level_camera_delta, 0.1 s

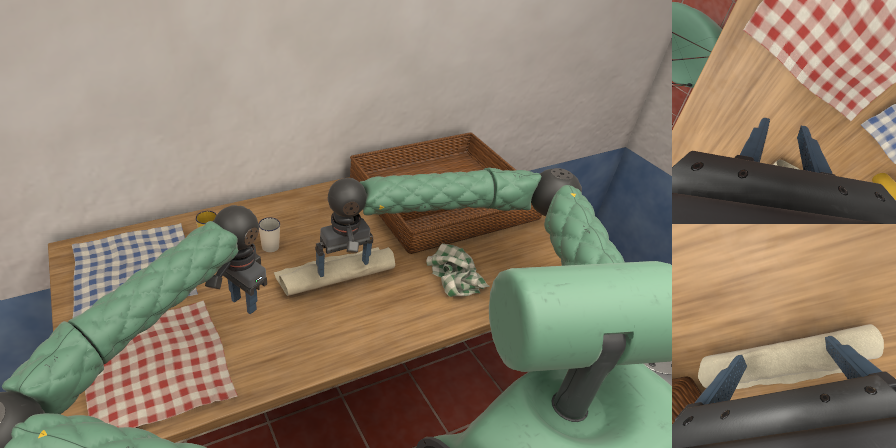R 52 942 1006, 0 100 0, -92 1 -39, 110. L -170 895 832, 0 100 0, -76 0 65, 40. Base. Camera 1019, 2 63 78, 100 -4 0

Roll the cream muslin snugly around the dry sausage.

R507516486500501500500 L500500500 B500500500
